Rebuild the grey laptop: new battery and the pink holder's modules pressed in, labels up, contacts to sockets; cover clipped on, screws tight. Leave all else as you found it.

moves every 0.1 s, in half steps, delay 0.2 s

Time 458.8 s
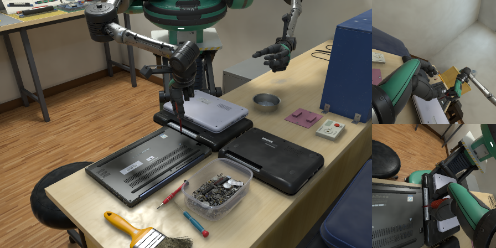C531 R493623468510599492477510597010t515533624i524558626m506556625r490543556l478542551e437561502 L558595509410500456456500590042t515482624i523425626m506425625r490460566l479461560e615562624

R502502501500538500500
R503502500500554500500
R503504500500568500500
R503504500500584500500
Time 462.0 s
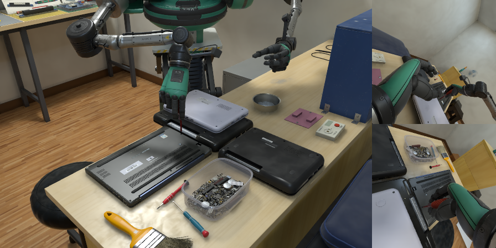C531 R493623467496599512474511404009t515533624i523558626m506556625r490543556l478542551e418576511 L558595509410500456456500590042t515482624i523425626m506425625r490460566l479461560e615562624

R499506502502512501500
hold
hold
R499496502
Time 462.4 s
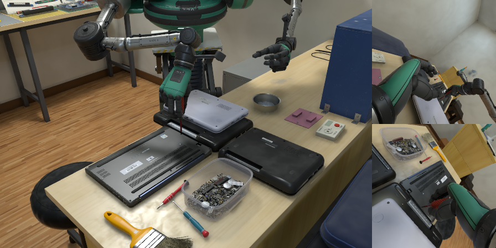C531 R493623467498599513455511411009t515533624i523558626m506556625r490543556l478542551e424578511 L558594509410500456456500590042t515482624i523425626m506425625r490460566l479461560e615562624

R500488500500492500500
R503488500499452502500e468480502
R503494503499410502500e437472511
R503498505500388500500
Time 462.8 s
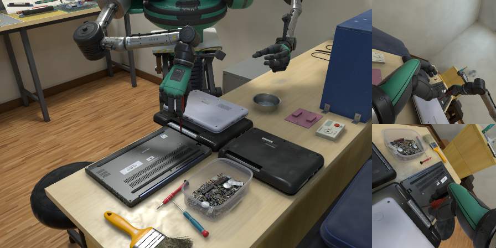C531 R493621467498599513460511409010t515533624i523558626m506556625r490543556l478542551e424578510 L558595508410500456456500590042t515482624i523425626m506425625r490460566l479461560e615562624

R503498505500382497500
R502498504500382497500e433472526
R502498504500382497500
R501498506500386497500
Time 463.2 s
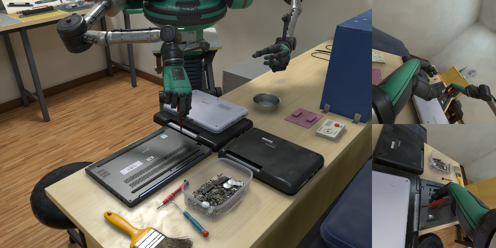C531 R494621468488599507538511408010t515533624i523558626m506556625r490543556l478542551e410573514 L558594509410500456456500590042t515482624i523425626m506425625r490460566l479461560e615562624

R500496503498390496500e481474505
R499498502501392496500
R497498500501394496500
R497498500503390497500
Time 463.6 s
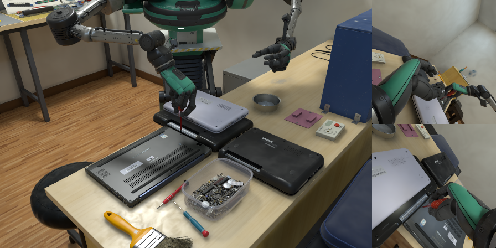C531 R494621468487599497593511465010t515533624i523558626m506556625r490543556l478542551e403568517 L558594509410500456456500590042t515482624i523425626m506425625r490460566l479461560e615562624

R497498500503386497500
R498498499503382497500
R499498502503382497500e581494460
R500498500503382500500e590478459
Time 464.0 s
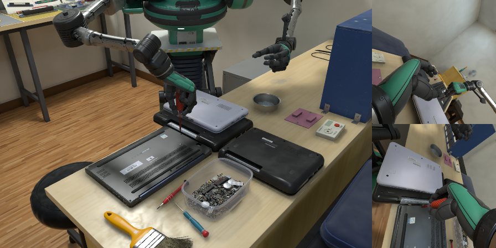C531 R493621468494599490590509542010t515533624i523558626m506556625r490543556l478542551e409568513 L558594508410500456456500590042t515482624i523425626m506425625r490460566l479461560e615562624

R498498499502382501500
R498500499503380503500
R500500500503382503500e590474478
R500498500503412503500
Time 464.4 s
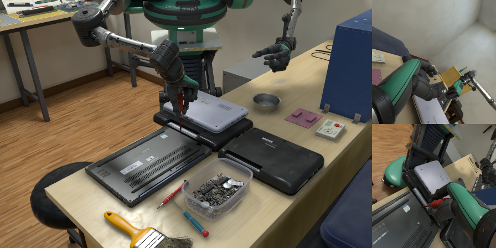C531 R493621468504599491527508596010t515533624i523558626m506556625r490543556l478542551e426566505 L558595508410500456456500590042t515482624i523425626m506425625r490460566l479461560e615562624

R500498500502458501500
hold
Rt503516495i498489496
R500498500
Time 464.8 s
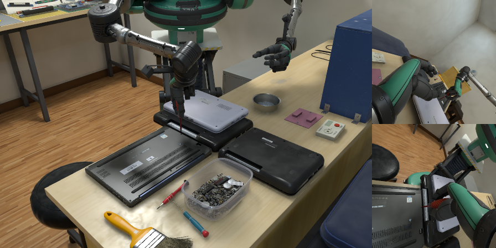C531 R493621468507600495477506597010t515533624i523558626m506556625r490543556l478542551e439562502 L558595508410500456456500590042t515482624i523425626m506425625r490460566l479461560e615562624

R501498498
R501500498
R501504498
R500506500
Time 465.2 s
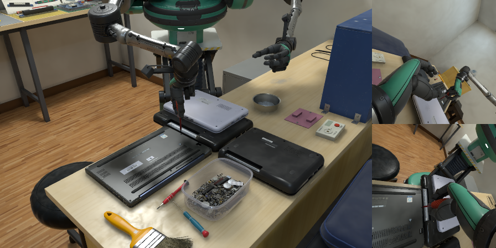C531 R493621468507600495478506597010t516533624i524558626m506556625r490543556l478542551e439562502 L558595508410500456456500590042t515482624i523425626m506425625r490460566l479461560e615562624

R500504500
hold
hold
R500500500500502500500
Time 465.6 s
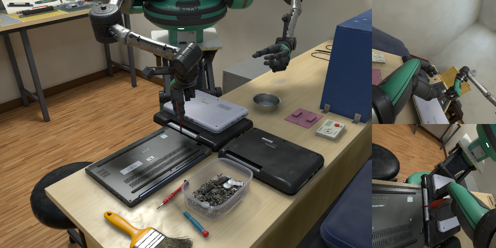C531 R493622468507600495478506597010t516533624i524558626m506556625r490543556l478542551e440562502 L558595508410500456456500590042t515482624i523425626m506425625r490460566l479461560e615562624

R500502500500516500500
R500502500500532500500
R500504500500548500500
R500506500500560500500
R498506499500578500500
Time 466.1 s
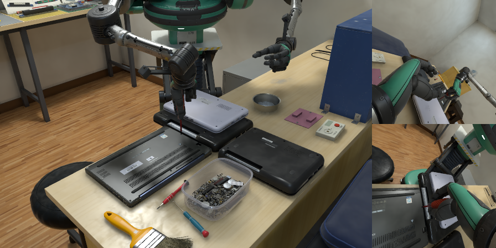C531 R494623468506600494493506600010t516533624i524558626m506556625r490543556l478542551e438563502 L558594509410500456456500590042t515482624i523425626m506425625r490460566l479461560e615562624

R498504499500592500500
R497504500498598499500
R497504500498602499500
R497506500498602499500
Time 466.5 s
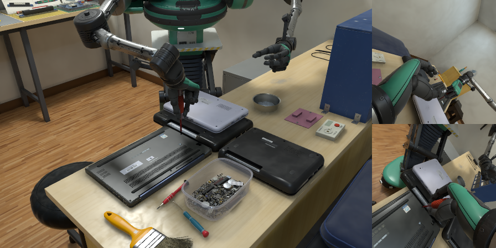C531 R494623468501600492549507587009t516533624i524558626m506556625r490543556l478542551e428567505 L558595509410500456456500590042t515482624i523425626m506425625r490460566l479461560e615562624

R497506500500600500500
R497504500500598500500
R499504502498592499500
R499506502498586499500
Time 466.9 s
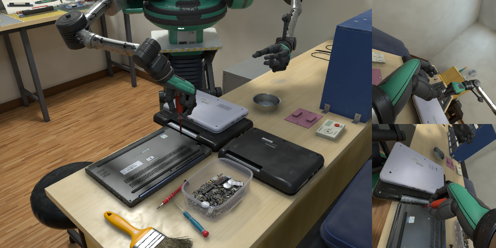C531 R493623467494600492595508531009t516533624i524558626m506556625r490543556l478542551e411570512 L558594509410500456456500590042t515482624i523425626m506425625r490460566l479461560e615562624

R497506503498580499500
R499506502500568500500
R499506502500552500500
R499506502500528500500
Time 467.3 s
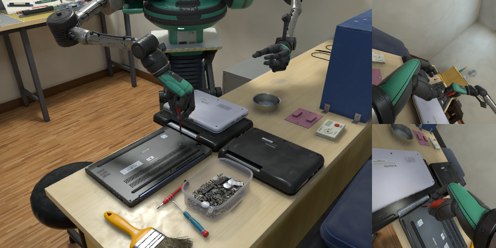C531 R493623468492600496596507471010t516533624i524558626m506556625r490543556l478542551e402569518 L558594509410500456456500590042t515482624i523425626m506425625r490460566l479461560e615562624

hold
hold
hold
R499506502502510501500
R500506503502524501500
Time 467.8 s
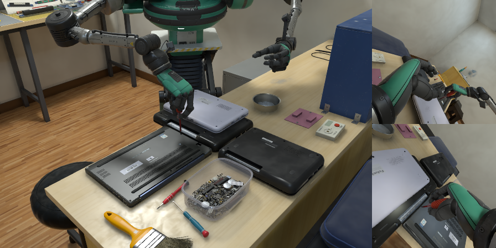C531 R493623468491600497589506455009t516533624i524558626m506556625r490543556l478542551e401570519 L558594509410500456456500590042t515482624i523425626m506425625r490460566l479461560e615562624

R500506503500540500500
R500506503500554500500
R502506501502568501500
R502506501500580503500
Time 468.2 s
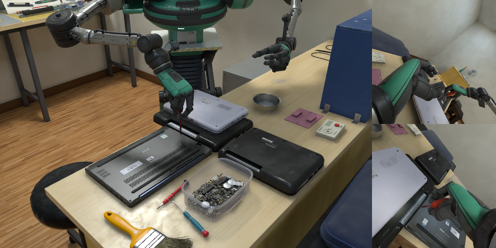C531 R493623468491600499581506441009t516533624i524558626m506556625r490543556l478542551e401570519 L558594509410500456456500590042t515482624i523425626m506425625r490460566l479461560e615562624

R500506500500588503500
R500506500500596500500
R500506500500598500500
R500506500500594503500
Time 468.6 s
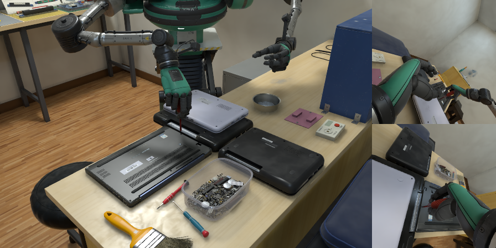C531 R493623468492600504538507408009t516533624i524558626m506556625r490543556l478542551e406575517 L558594509410500456456500590042t515482624i523425626m506425625r490460566l479461560e615562624

R502504501500580503500
R502504501500566503500
R500504500500542503500
R500504500502518501500
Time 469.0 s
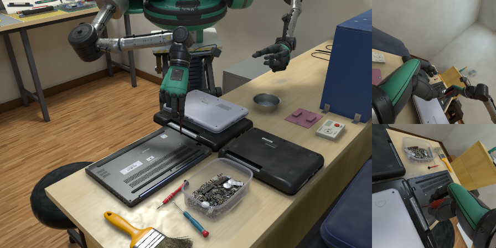C531 R493623468496600508473507404010t516533624i524558626m506556625r490543556l478542551e420581513 L558594509410500456456500590042t515482624i523425626m506425625r490460566l479461560e615562624

hold
hold
R499498502
R500490503499492502500
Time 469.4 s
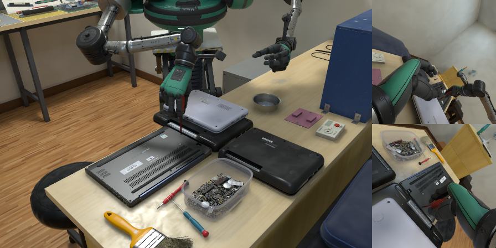C531 R493623468497600509455507411010t516533624i524558626m506556625r490543556l478542551e425583513 L558594509410500456456500590042t515482624i523425626m506425625r490460566l479461560e615562624

R500490500500454500500e462480503
R500496500502410501500e427470513
R497498503503388500500
R499498504501382498500
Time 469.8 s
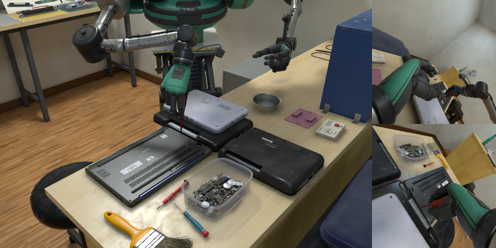C531 R493622468495600508476507403010t516533624i524558626m506556625r490543556l478542551e422581513 L558595508410500456456500590042t515482624i523425626m506425625r490460566l479461560e615562624

R500498503501382498500e430466526
R500498500501382498500
R501498498501386498500
R500498497501390498500e487472497
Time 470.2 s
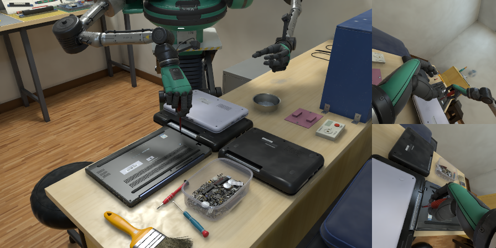C531 R493621469489599503556509418010t516533624i524558626m506556625r490543556l478542551e406575518 L558594509410500456456500590042t515482624i523425626m506425625r490460566l479461560e615562624

R498498499501392498500
R500496497503394497500
R501498498501390498500
R503498500501386498500
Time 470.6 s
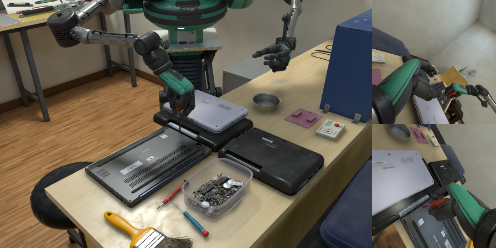C531 R493622468489599496598510483010t516533624i524558626m506556625r490543556l478542551e403569517 L558594508410500456456500590042t515482624i523425626m506425625r490460566l479461560e615562624

R502498501501382498500
R502498501502382501500e582488458
R500498500502382501500e585474458
R500498500500382503500
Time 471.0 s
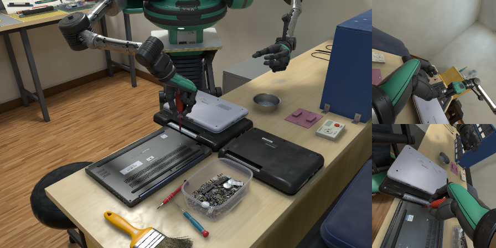C531 R493622468496599490579509560010t516533624i524558626m506556625r490543556l478542551e414570511 L558595508410500456456500590042t515482624i523425626m506425625r490460566l479461560e615562624

R499500502500382503500
R499500502500382503500e578472480
R499500502500412503500
R500498500500458503500
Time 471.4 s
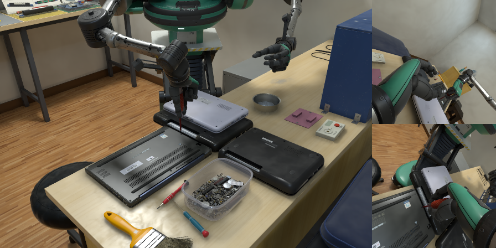C531 R493622468504599490507509599010t516533624i524558626m506556625r490543556l478542551e431566504 L558594508410500456456500590042t515482624i523425626m506425625r490460566l479461560e615562624

hold
hold
R500500500500500500500
R503502500
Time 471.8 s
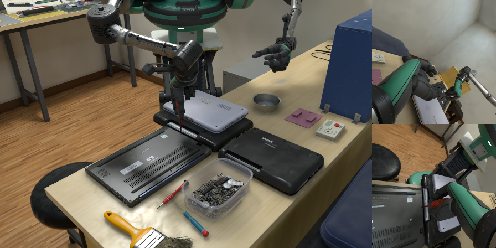C531 R493622468506600492478509597010t516533624i524558626m506556625r490543556l478542551e438563502 L558595508410500456456500590042t515482624i523425626m506425625r490460566l479461560e615562624

R503504500
R502506501
hold
hold
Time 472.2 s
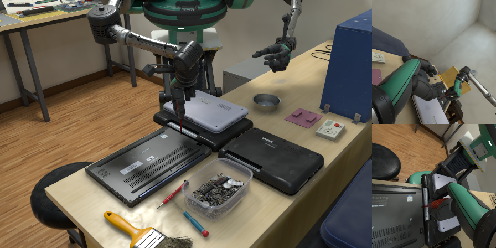C531 R494622468506600492478509597010t516533624i524558626m506556625r490543556l478542551e439563502 L558595508410500456456500590042t515482624i523425626m506425625r490460566l479461560e615562624

hold
R500502500500508500500
R500502500500522500500
R501504498500538500500
R501504498500552500500
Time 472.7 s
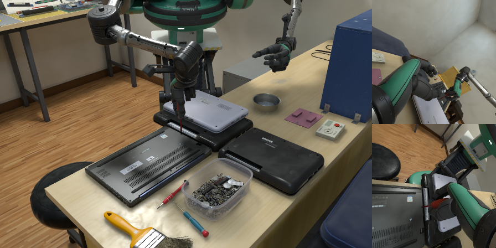C531 R494623469506599492480509597010t516533624i524558626m506556625r490543556l478542551e438564502 L558595509410500456456500590042t515482624i523425626m506425625r490460566l479461560e615562624

R501502498498568499500
R500502500498584499500
R498504499500596500500
R500504497501602498500
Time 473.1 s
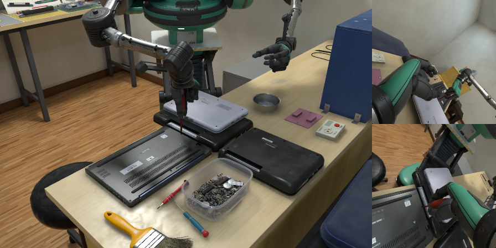C531 R494623468502599490516510598009t516533624i524558626m506556625r490543556l478542551e433566503 L558595509410500456456500590042t515482624i523425626m506425625r490460566l479461560e615562624

R498504499500602497500
R498504499498602499500
R498504499500600500500t501516495
R498504499500598500500
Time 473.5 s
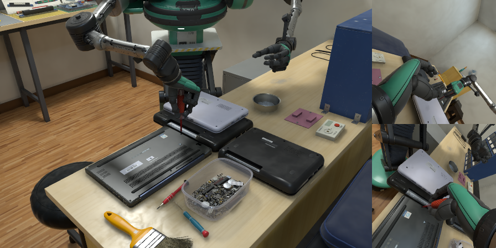C531 R494623468495599490576510564009t516533624i524558626m506556625r490543556l478542551e418570509 L558594509410500456456500590042t515482624i523425626m506425625r490460566l479461560e615562624

R497504500498592499500
R497504500498586499500
R497504500501574498500
R497506500501562498500
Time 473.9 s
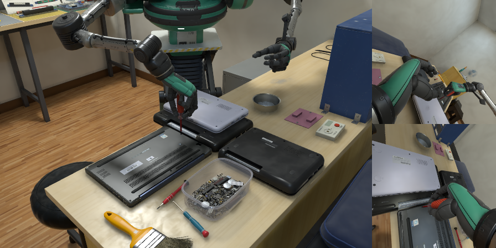C531 R494623468489599495599511500010t515533624i524558626m506556625r490543556l478542551e407571515 L558595509410500456456500590042t515482624i523425626m506425625r490460566l479461560e615562624

R497506500500544500500
R499504502
hold
hold
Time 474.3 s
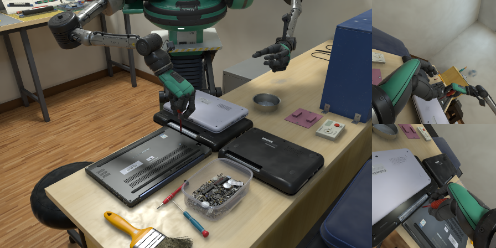C531 R493623468489599500590510457010t515533624i524558626m506556625r490543556l478542551e403571518 L558594509410500456456500590042t515482624i523425626m506425625r490460566l479461560e615562624

R499506502500508500500
R497506500500524500500
R497504500502540501500
R498504499502554501500
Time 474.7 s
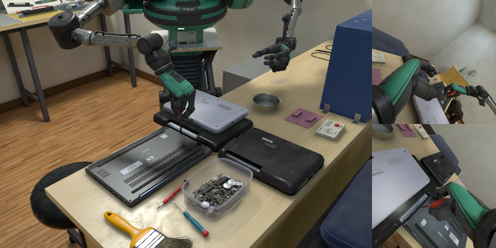C531 R493623468489599500588509453009t515533624i524558625m506556625r490543556l478542551e403571518 L558594509410500456456500590042t515482624i523425626m506425625r490460566l479461560e615562624

R498506499502566501500t503516495i498490496
R497506500500578500500
R497506500499588502500
R497504500499596502500
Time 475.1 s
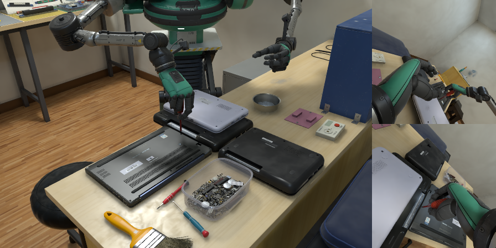C531 R493623467490599504565510425009t515533624i524558625m506556625r490543556l478542551e404573518 L558594509410500456456500590042t515482624i523425626m506425625r490460566l479461560e615562624

R499504502502598501500
R499504502502596501500
R499504502499584502500
R499504502499568502500
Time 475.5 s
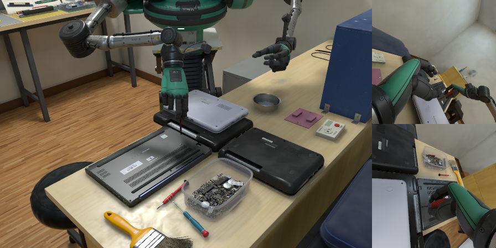C531 R493623468495599510505510401010t515533624i524558625m506556625r490543556l478542551e413579515 L558594509410500456456500590042t515482624i523425626m506425625r490460566l479461560e615562624

R499504502502546501500
R500504500502522501500
hold
hold
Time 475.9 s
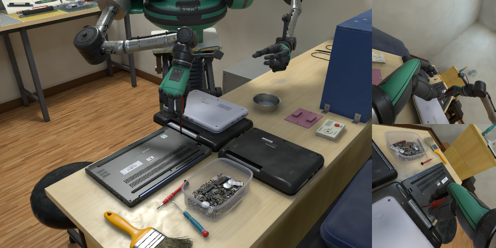C531 R493623468500599511457510410010t515533624i524558625m506556625r490543556l478542551e423583513 L558594509410500456456500590042t515482624i523425626m506425625r490460566l479461560e615562624

R500496500
R500488500500492500500
R501488498500452500500e462480503
R502494501500410500500e432470512
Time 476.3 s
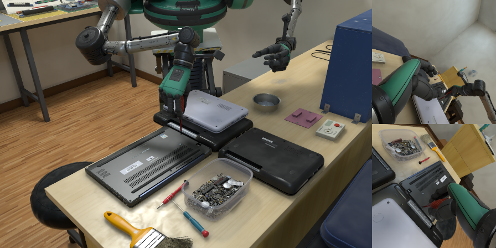C531 R493622468500599511455510411010t515533624i524558625m506556625r490543556l478542551e424583513 L558595509410500456456500590042t515482624i523425626m506425625r490460566l479461560e615562624

R500498503500388500500
R502498501500382500500
R502498501500382500500
R503500503501382498500e453468516
